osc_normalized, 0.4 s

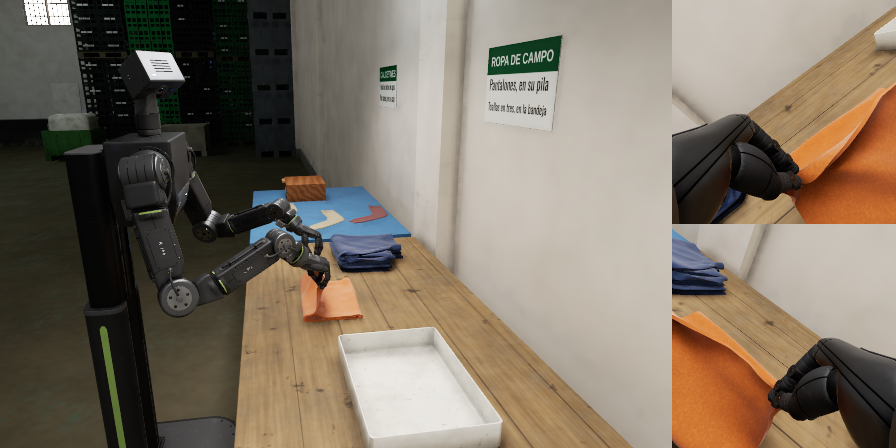R 509 -112 918, 12 23 -97, 98 14 15, 0, tips 11 36 104, 18 36 103, 3 41 106, -10 38 103, -23 39 91. L 519 122 917, 12 -23 -97, -98 14 -15, 0, tips 13 -29 105, 18 -41 105, 5 -42 106, -11 -38 102, -23 -40 92. Base. Camera 366 -1405 1470, 14 95 -28, 99 -15 -1

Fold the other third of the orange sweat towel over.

[0.173, 0.002, -0.090, -0.022, 0.124, -0.042, 1.00, 0.000, 0.000, 0.000, 0.000, 0.000, 0.000, 0.000, 0.000, 0.000, 0.000, 0.000, 0.000, 0.000, 0.000, 0.000, 0.179, 0.005, -0.088, 0.024, 0.108, 0.056, 0.99, 0.000, 0.000, 0.000, 0.000, 0.000, 0.000, 0.000, 0.000, 0.000, 0.000, 0.000, 0.000, 0.000, 0.000, 0.000, 0.000, 0.000, 0.000]
